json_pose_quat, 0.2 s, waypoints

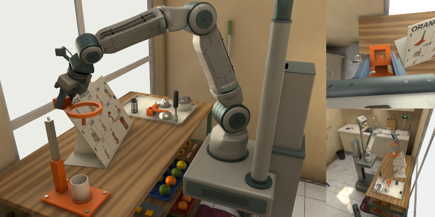R 552 324 339, 55 1 -83, 0 -100 -1, 40. Base. Camera -109 1010 702, 37 -84 -40, -92 -40 -1
{"arm": {"position": [0.552, 0.324, 0.339], "rotation": [0.007, -0.957, 0.004, -0.289], "gripper": 0.040}, "base": [0.000, 0.000, 0.000]}

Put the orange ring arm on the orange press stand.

{"arm": {"position": [0.557, 0.358, 0.337], "rotation": [0.007, -0.957, 0.003, -0.289], "gripper": 0.028}}
